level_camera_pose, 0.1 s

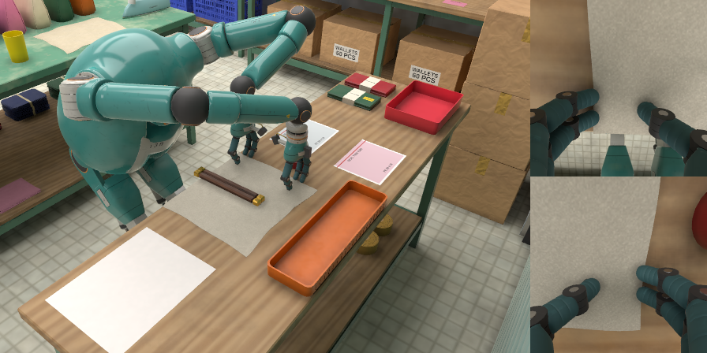R 110 850 1114, 2 100 0, 58 -1 81, 34, tips 0 -26 145, 12 25 146, -12 25 147. L -46 850 1237, 0 100 0, -59 0 -81, 36, tips 0 27 145, 12 -26 146, -12 -26 146. Base. Camera 867, 2 60 80, 100 -3 0
R528713528502600500558499581034t500500500i500500500m500500500 L488713559500600500441500419036t500500500i500500500m500500500 B500500500

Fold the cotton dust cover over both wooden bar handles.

R528714528501600500558499581035t500499500i500501500m500501500 L489714559500600500441500419027t500493498i500505499m500505499
